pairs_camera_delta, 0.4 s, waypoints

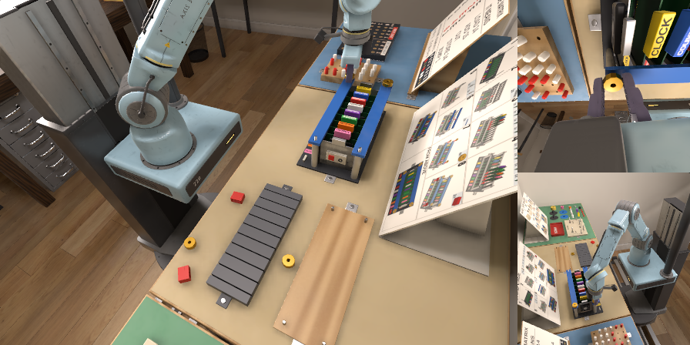R 252 -277 797, 12 64 76, -31 75 -59, 24. Base. Camera 567, -11 -64 -76

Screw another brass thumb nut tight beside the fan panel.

position x=+8 y=+5 z=-7 rotation rx=+6.5 ry=+35.4 rz=+41.2 grip=-24 | base forward=+0 left=+0 turn_left=+0.0
